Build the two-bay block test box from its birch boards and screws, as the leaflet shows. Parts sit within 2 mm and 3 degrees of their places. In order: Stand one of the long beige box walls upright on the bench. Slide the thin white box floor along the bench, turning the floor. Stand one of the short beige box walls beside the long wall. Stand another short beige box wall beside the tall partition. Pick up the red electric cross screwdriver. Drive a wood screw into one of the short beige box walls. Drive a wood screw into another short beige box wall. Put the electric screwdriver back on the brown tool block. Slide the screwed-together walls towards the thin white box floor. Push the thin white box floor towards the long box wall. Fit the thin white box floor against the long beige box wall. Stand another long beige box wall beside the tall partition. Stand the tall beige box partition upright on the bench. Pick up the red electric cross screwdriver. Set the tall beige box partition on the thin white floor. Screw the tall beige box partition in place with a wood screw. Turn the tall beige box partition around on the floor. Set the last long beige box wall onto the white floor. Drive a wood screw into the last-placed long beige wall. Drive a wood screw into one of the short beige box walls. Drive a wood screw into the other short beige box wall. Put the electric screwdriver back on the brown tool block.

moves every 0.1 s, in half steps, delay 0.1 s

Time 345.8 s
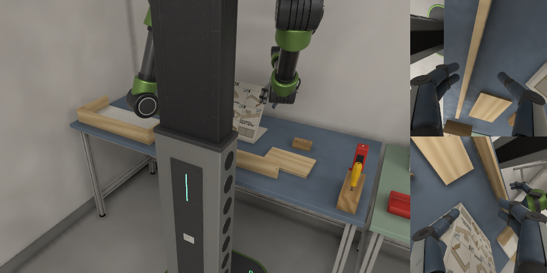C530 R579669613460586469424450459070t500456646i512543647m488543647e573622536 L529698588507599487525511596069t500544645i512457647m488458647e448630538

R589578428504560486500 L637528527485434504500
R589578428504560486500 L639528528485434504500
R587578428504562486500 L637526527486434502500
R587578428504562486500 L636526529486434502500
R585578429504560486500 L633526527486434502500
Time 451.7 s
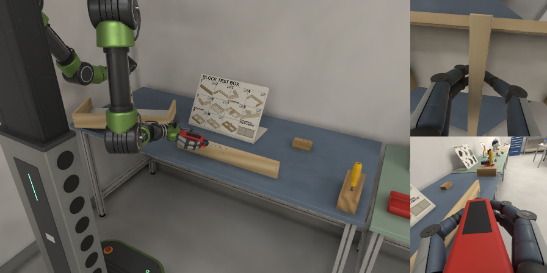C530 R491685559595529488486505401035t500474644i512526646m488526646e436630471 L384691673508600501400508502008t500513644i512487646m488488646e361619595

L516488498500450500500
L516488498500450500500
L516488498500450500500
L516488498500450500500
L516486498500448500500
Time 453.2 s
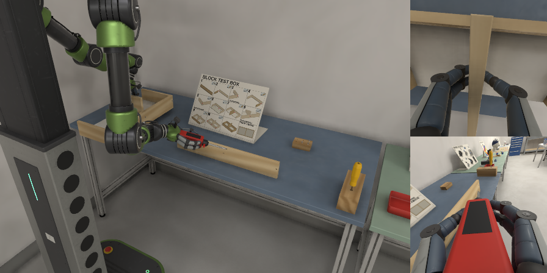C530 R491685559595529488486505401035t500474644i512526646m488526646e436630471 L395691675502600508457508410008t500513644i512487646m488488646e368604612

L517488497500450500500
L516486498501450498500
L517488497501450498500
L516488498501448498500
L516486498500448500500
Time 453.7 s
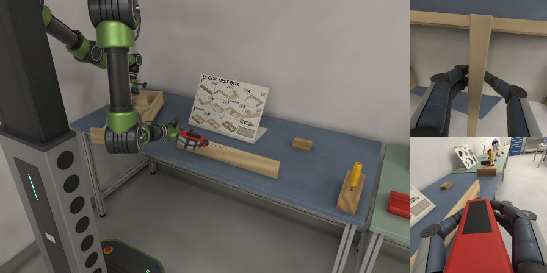C530 R491685559595530488486505401035t500474644i512526646m488526646e436630471 L399692675499600508494508401008t500513644i512487646m488488646e368602614

L516486498500450500500
L516488498500450500500
L516488498501450498500t500465478i500531481m500533480
L516488498501450498500
L516486498501450498500
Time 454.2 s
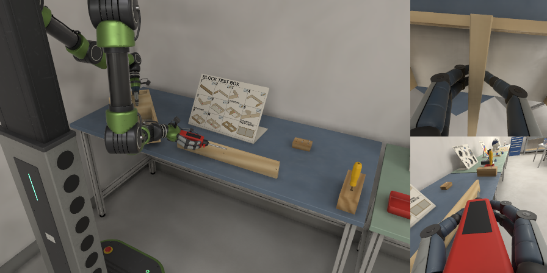C530 R491685559595530488486505401035t500474644i512526646m488526646e436630471 L402692675496600507531508405008t500513644i512488646m488488646e367603613

L518488499500450500500
L516488498500452500500
L516488498501454498500
L514488498501456498500
L514488498501458498500
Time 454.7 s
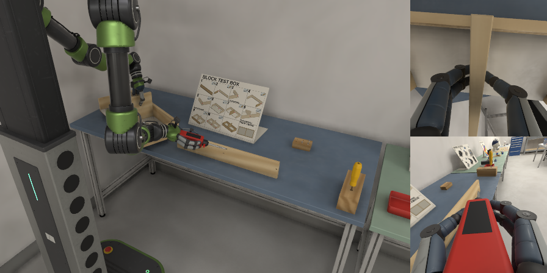C530 R491685559595530488486505401035t500474644i512526646m488526646e436630471 L406692676494600505563508423008t500513644i512488646m488488646e366606611

L513486499502460501500
L512486499502464501500
L510488498500470500500
L510488498501474498500
L507488499501480498500
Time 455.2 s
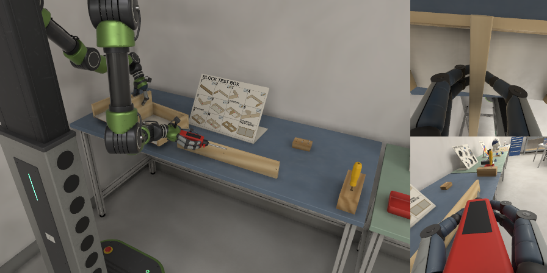C530 R491685559595530488486505401035t500474644i512526646m488526646e436630471 L408692676493600503581508442008t500513645i512488646m488488646e365608608

L505488498501484498500
L503488497500488500500
L503488497502490501500
hold
hold
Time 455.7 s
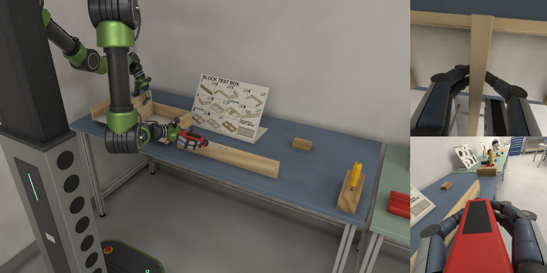C530 R491685559595530488486505401035t500474644i512526646m488526646e436630471 L409692676492600503586508450008t500513645i512488646m488488646e365609607

L499486497500498500500
hold
hold
hold
hold
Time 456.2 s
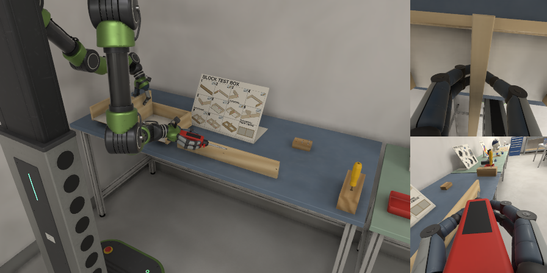C530 R491685559595530488486505401035t500474644i512526646m488526646e436630471 L409692676492600503587508451008t500513645i512488646m488488646e365609607

hold
hold
hold
L502494496
L502498496498502499500
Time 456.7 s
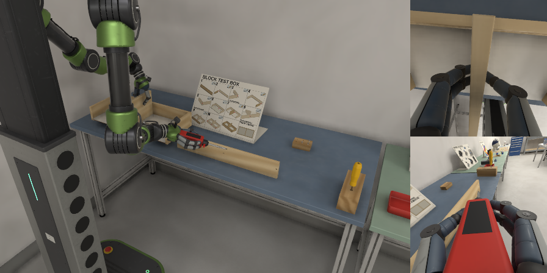C530 R491685559595530488486505401035t500474644i512526646m488526646e436630471 L409692676492600503587508451008t500513645i512488646m488488646e365609607

L502504496
L499506497
L499508497498500499500
L501506498
L501504498
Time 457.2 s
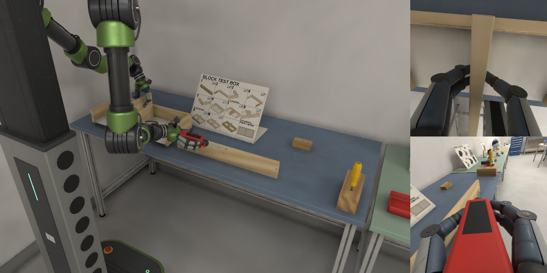C530 R491685559595530488486505401035t500474644i512526646m488526646e436630471 L409696676493600501586507450008t500513645i512488646m488488646e366606610

L500500496
L500496496
L500494496
hold
L499490497500502500500
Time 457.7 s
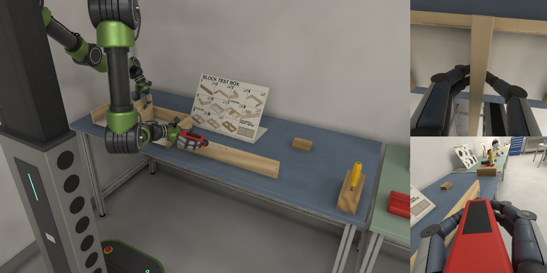C530 R491685559595530488486505401035t500474644i512526646m488526646e436630471 L409698676493600501586507450008t500513645i512488646m488488646e367604612

hold
hold
hold
L499500497t500472485i500524487m500526486
R499496497 Lt500490496i500509496m500509496
Lt500501500i500499500m500499500
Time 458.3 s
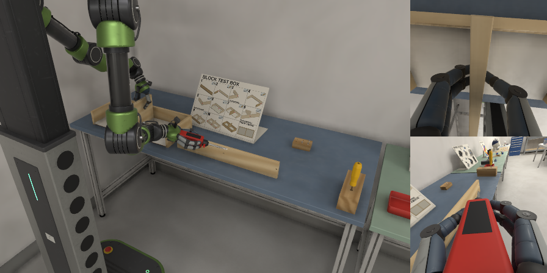C530 R491685559595530488486505401035t500474644i512526646m488526646e436630471 L410698676493600501586507449009t500513645i512488646m488488646e368602613

Lt500502500i500498500m500498500
Lt500503500i500497500m500497500
Lt500503500i500497500m500497500
Lt500511500i500489500m500489500
hold
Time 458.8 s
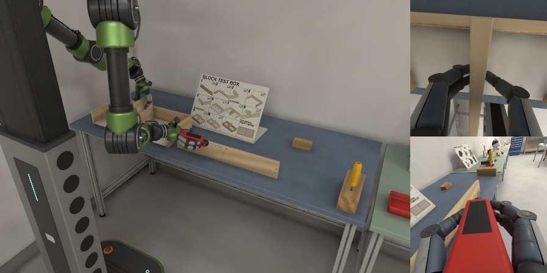C530 R491685559595530488486505401035t500474644i512526646m488526646e436630471 L410698677493600501586507449018t500518645i512483646m488484646e368602614

Lt500507500
hold
L497494497
L499482497
L499466497
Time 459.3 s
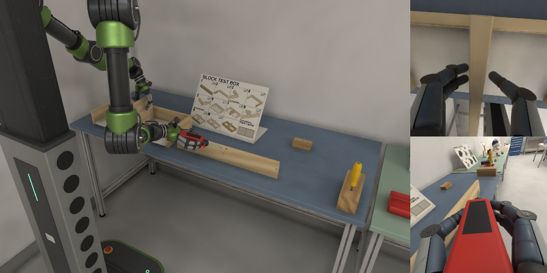C530 R491685559595530488486505401035t500474644i512526646m488526646e436630471 L410698676493600501586507449036t500527645i512474646m488475646e367603613

L498448495
L498432495
L497424497
L499422497
L499432497
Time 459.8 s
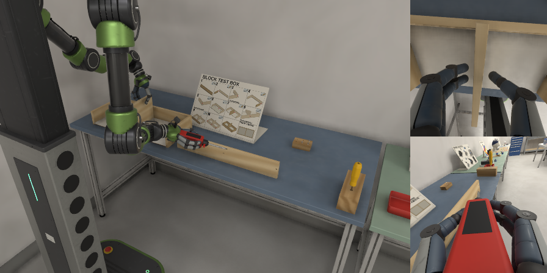C530 R491684558595530488486505401035t500474644i512526646m488526646e436630471 L409685676493600502586507449036t500527645i512474646m488475646e365610606

L499444497
L499466497
Rt500539480i500465484
hold
hold
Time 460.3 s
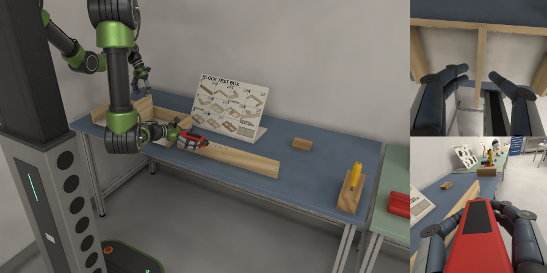C530 R491685559595530488486505401035t500474644i512526646m488526646e436630471 L410677676493600501586507449036t500527645i512474646m488475646e364611605

hold
L498486499
L498474499
L499466497
L497466497
L499466497
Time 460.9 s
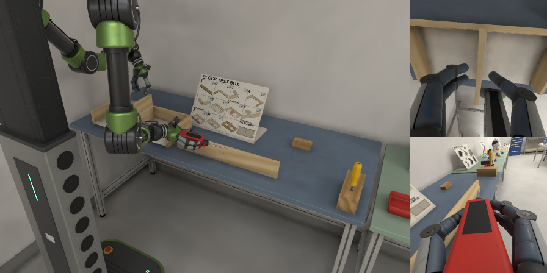C530 R491684559595530488486505401035t500474644i512526646m488526646e436630471 L409673676493600501586507449036t500527645i512474646m488475646e364611605

L499466497
L499476497
hold
hold
hold
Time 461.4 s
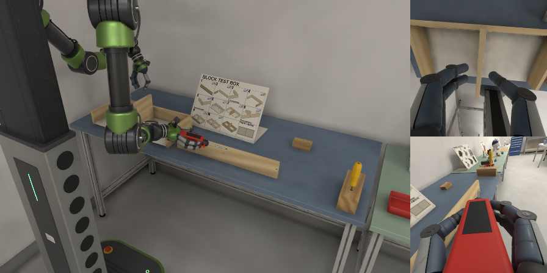C530 R491684559595530488486505401035t500474644i512526646m488526646e436630471 L409668676493600501586507449036t500527645i512474646m488475646e364611605

hold
hold
L500498500
hold
hold
L498498499
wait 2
B502498500
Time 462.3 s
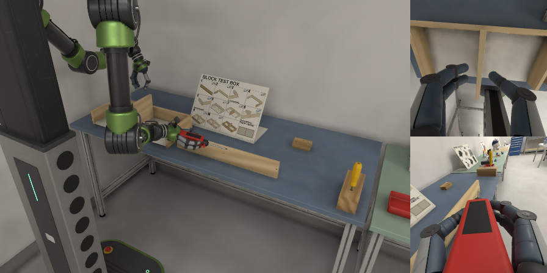C530 R491684559595530488486505401035t500474644i512526646m488526646e436630471 L409668676493600501586507449036t500527645i512474646m488475646e364611605

B510492500
B520484500
B530476501
B539469501
B545464501
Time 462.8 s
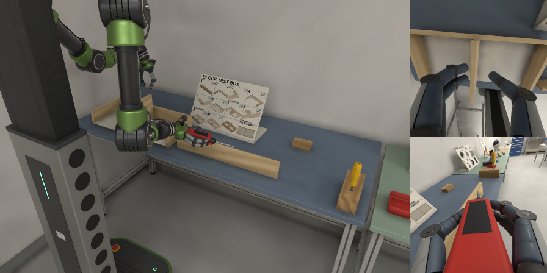C530 R505684564595529488486505401035t500474644i512526646m488526646e451630477 L423668682493600501586507449036t500527645i512474646m488475646e379611611

B548461501
B548461501
B546463501
B542466501
B536471500
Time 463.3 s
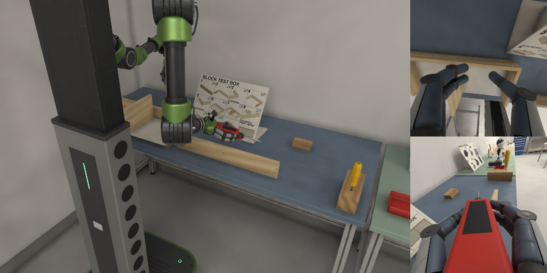C530 R536685577595530488486505401035t500474644i512526646m488526646e481630488 L454668694493600501586507450036t500527645i512474646m488475646e408611622

B528478500
B518486500
hold
hold
hold
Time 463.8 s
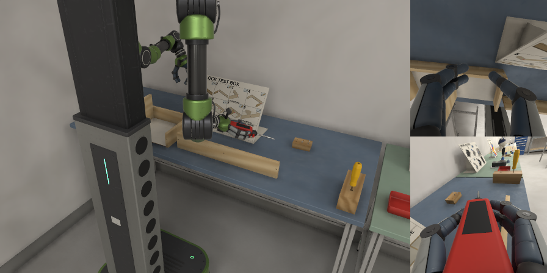C530 R546685581595530488486505401035t500474644i512526646m488526646e491630492 L464668698492600501586507450036t500527645i512474646m488475646e418611626

hold
hold
hold
hold
hold
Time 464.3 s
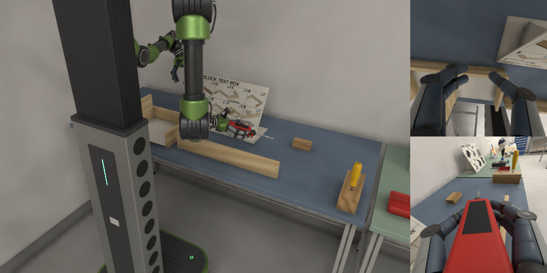C530 R546685581595530488486505401035t500474644i512526646m488526646e491630493 L463668698493600501586507450036t500527645i512474646m488475646e418611627

hold
hold
hold
hold
hold
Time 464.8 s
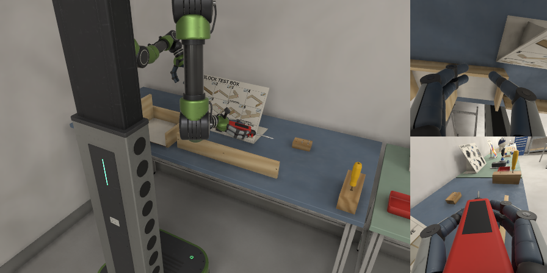C530 R545684580595529488486505401035t500474644i512526646m488526646e491630492 L463668698493600501586507450036t500527645i512474646m488475646e418611626

R519496506506506507500 L504502486507510499500t500502500i500498500m500497500
R542494514513514515500 L509504471516520498500
R572490526522524525500 L515508452526534496500m500498500
R594488534529530533500 L523510438533546495500
R616484544537536541500 L527516426540558494500
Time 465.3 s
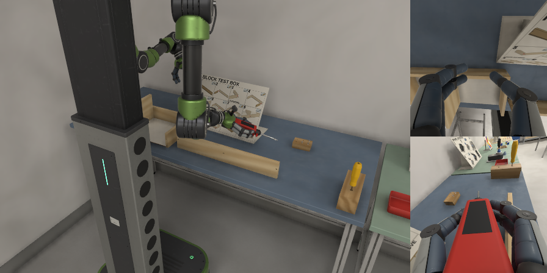C530 R556684584589543481474512404035t500474644i512526646m488526646e487631499 L465669692496599515576513437040t500529645i512472646m488472646e417618617

R631484550540540547500 L531518422545566494500
R640482554542542548500 L530520419547570493500
R643480553542542548500 L530518419546570495500
R644480551542544548500 L530518419545570494500
R644480551543544550500 L530518419544572496500
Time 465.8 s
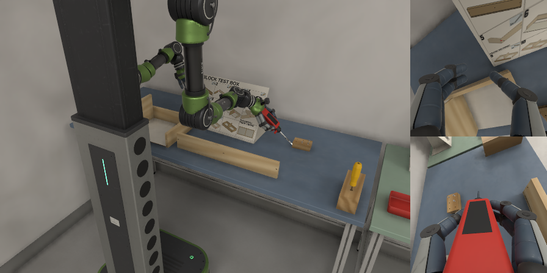C530 R585682595560576475439523424035t500474644i512526646m488526646e495632523 L473673676516588545538536415040t500529645i512472646m488472646e410629594

R644482551543544550500 L529520421543574497500
R642482551542542548500 L528520423543574497500
R641482548542542548500 L527518425543574497500
R635482546541542545500 L527518425540574498500
R622482540537538541500 L527518426539574500500
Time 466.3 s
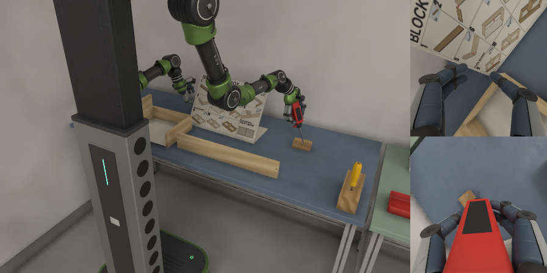C530 R615681607521597489412514455035t500474644i512526646m488526646e524621547 L480677660546571553493563423040t500529645i512472646m488472646e400632577

R607484535532534536500 L527518426539574500500
R581486525525526527500 L526518428539576500500
R555488518520518520500 L525518430539576502500
R529490509511510509500 L525518430539576502500
R511492505 L524516432540576505500
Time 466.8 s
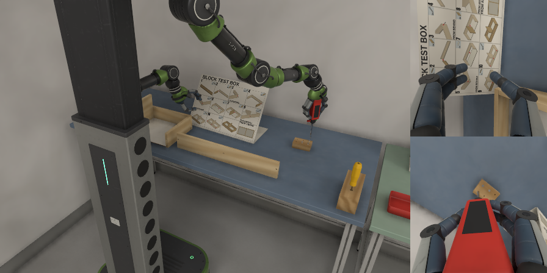C530 R632679613500600504404501474035t500474644i512526646m488526646e546603556 L488681644572558538457580459040t500529645i512472646m488472646e393633569

L526516433540576505500
L528516434539576506500
L528516434539576506500
L528516434538574508500
L528516434538574508500
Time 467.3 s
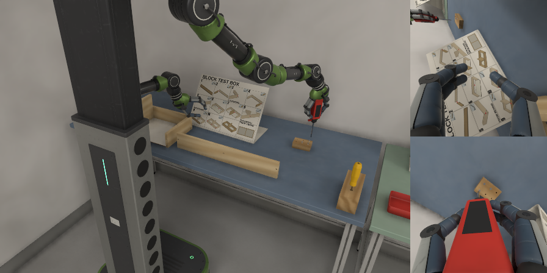C530 R633679613500600505403501474035t500474644i512526646m488526646e547602557 L494685629583555510444582513040t500529645i512472646m488472646e390633567

L528514434538574508500
L530514434540574509500
L530512434539574511500
L530512434541574512500
L530512434541574512500
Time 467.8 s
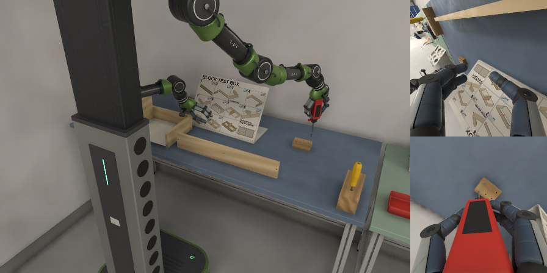C530 R633679613500600505403501474035t500474644i512526646m488526646e547602557 L501688614576563481460566563040t500529645i512472646m488472646e392633569

L531514435541574512500
L531512435541572512500
L530512433543572513500
L530512433543572513500
L530512433544570513500
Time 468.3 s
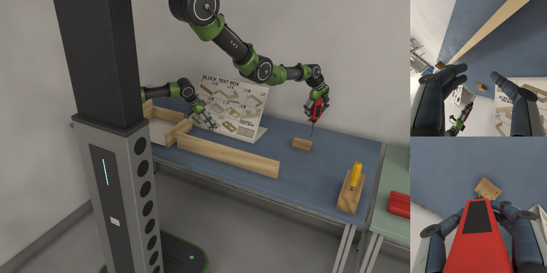C530 R633679613500600505403501474035t500474644i512526646m488526646e547602557 L508692600554578467500539592040t500529645i512472646m488472646e397633572

L532512433544568513500
L529512436543564513500
L527510440538560513500
L520508450533548510500
L515504461525538507500
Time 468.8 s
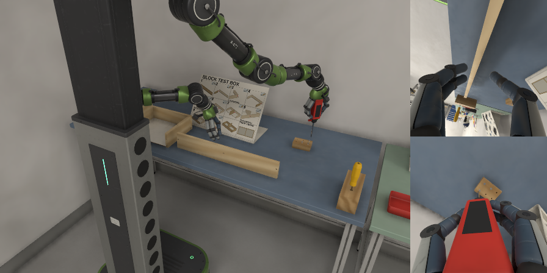C530 R633679613500600505403501474035t500474644i512526646m488526646e547602557 L514695587530592474541512590040t500529645i512472646m488472646e405632572

L506504476
L502500490506510501500
hold
hold
hold
R496494498
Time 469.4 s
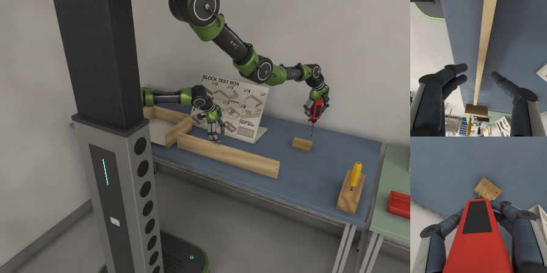C530 R633679613500600505403501474035t500474644i512526646m488526646e547602557 L516696584526594477549507587040t500529645i512472646m488472646e406632572

hold
R496498498
R496502500499500502500
R496508500
R495510502501498503500
R494510499
R494510499
